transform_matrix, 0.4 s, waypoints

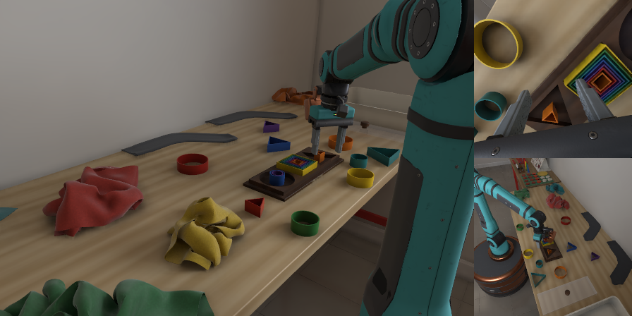R 242 -490 76, 1 1 -100, 82 57 1, 62. Camera 161 527 462, 29 -87 -39, -94 -33 3
matrix: -0.569 0.822 0.009 0.242 0.822 0.569 0.006 -0.490 0.000 0.011 -1.000 0.076; gripper: 0.062

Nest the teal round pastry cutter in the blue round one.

matrix: -0.503 0.864 0.004 0.152 0.864 0.503 0.001 -0.592 -0.001 0.003 -1.000 0.055
